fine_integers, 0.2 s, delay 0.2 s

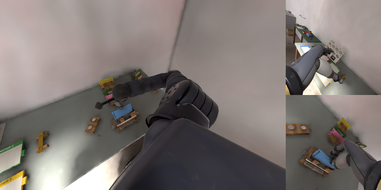R 375 -248 977, -16 3 -99, 91 -38 -16, 0, tips 15 37 124, 24 51 125, 6 51 125, -10 42 56, -22 41 51. L 360 400 1288, 66 -62 -43, -73 -66 -17, 96, tips 15 12 123, 21 -106 124, 4 -106 125, -13 -107 122, -28 -104 102. Base. Head -57 52. Camera 92 -63 1490, 34 -52 -78, -84 -54 0
37466,-24755,97729,-25102,-16848,1812,0,1526,3677,12370,2375,5127,12505,642,5069,12524,-1034,4192,5609,-2182,4141,5132,36034,39983,128819,21605,-11085,14763,9600,1501,1195,12310,2111,-10563,12425,399,-10617,12531,-1257,-10691,12154,-2816,-10435,10223,0,0,0,-9976,9023

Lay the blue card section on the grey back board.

37656,-24860,94702,-24920,-16746,1968,0,1620,4628,12008,2225,4695,12278,611,4517,12202,-1007,4176,5640,-2125,4101,5178,35994,39968,128838,21602,-11090,14769,9600,1500,1195,12310,2111,-10563,12425,399,-10616,12531,-1257,-10691,12154,-2816,-10435,10223,5,0,2,-9958,9014
